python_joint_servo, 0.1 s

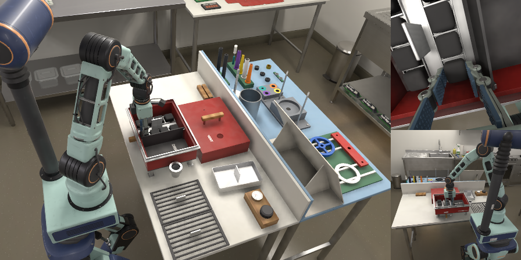R joints -42 22 7 121 -4 37 52, 300 298 896, 0 0 -100, -1 -100 0, 39. Torso joints 338. Base. Camera 68 -723 1940, 30 65 -70, 93 -37 6
arm.servo_j([-0.727, 0.381, 0.124, 2.119, -0.074, 0.647, 0.911])
arm.gripper.move(0.039)
torso.move(0.338)
base.move(0.000, 0.000, 0.000)

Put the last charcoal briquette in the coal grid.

arm.servo_j([-0.728, 0.390, 0.123, 2.121, -0.076, 0.636, 0.912])
arm.gripper.move(0.049)
